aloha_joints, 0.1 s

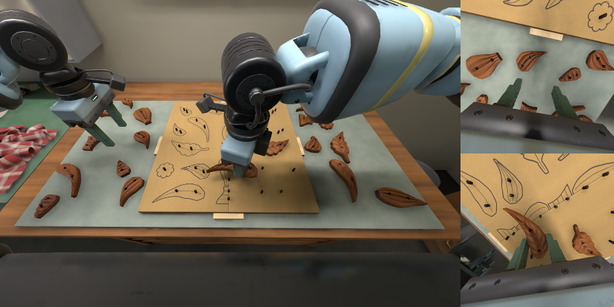R joints 138 19 -94 115 -78 86 25, 404 -26 75, 0 -1 -100, 94 -35 1, 36. L joints 129 59 -86 107 94 -97 -44, 505 311 75, 0 0 -100, -100 5 0, 61. Torso joints 292. Base. Head 0 55. Camera 221 0 381, 57 0 -82, 0 -100 0
[2.243, 1.023, -1.493, 1.867, 1.648, -1.690, -0.768, 0.55, 2.409, 0.333, -1.635, 2.000, -1.360, 1.501, 0.439, 0.32, 0.292, 0.000, 0.000, 0.000, 0.000, 0.961]

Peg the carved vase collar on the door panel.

[2.226, 1.109, -1.474, 1.816, 1.629, -1.701, -0.916, 0.55, 2.400, 0.166, -1.609, 1.925, -1.361, 1.495, 0.456, 0.24, 0.292, 0.000, 0.000, 0.000, 0.000, 0.960]
